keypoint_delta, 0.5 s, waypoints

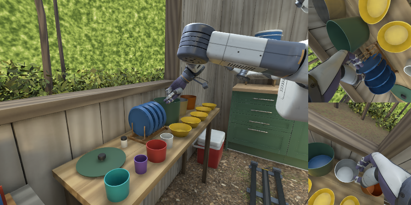R 263 77 1112, -14 97 -21, -83 0 56, 20, tips 15 29 125, 24 65 126, 6 64 125, -10 40 67, -21 39 60. L 71 173 775, -76 53 -37, 2 -55 -83, 19, tips 15 -30 124, 23 -64 125, 6 -64 125, -10 -41 66, -21 -39 60. Base. Camera 362, 0 24 97, 100 0 0

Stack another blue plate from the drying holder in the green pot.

R500500500496500503504500498t500500500i500500500m500500500r500501500l500500500 L478525489498496496498502503t500500500i500500500m500500500r500500500l501500500 B500500500
